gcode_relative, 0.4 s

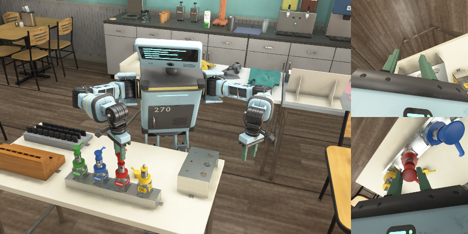R 569 -278 232, 0 0 -100, -84 -54 0, 33. L 605 290 212, 0 0 -100, 45 -89 0, 48. Base. Camera 1702 -206 1049, -86 13 -49, 13 99 3

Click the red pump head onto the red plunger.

T1 G91 G1 X-0.1 Y0.1 Z-8.1 A0.0 B0.0 C0.0 S26.9
